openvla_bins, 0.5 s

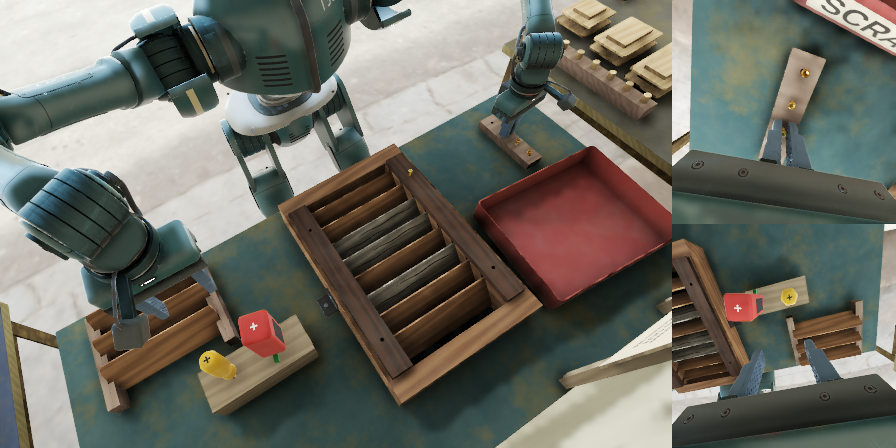R -197 93 503, 8 49 87, -86 48 -19, 56. L 397 -218 898, 9 49 87, -81 55 -22, 8. Base. Camera 743, -8 -49 -87

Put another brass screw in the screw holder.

128 128 128 128 128 128 129 128 128 128 128 128 128 46 128 128 128
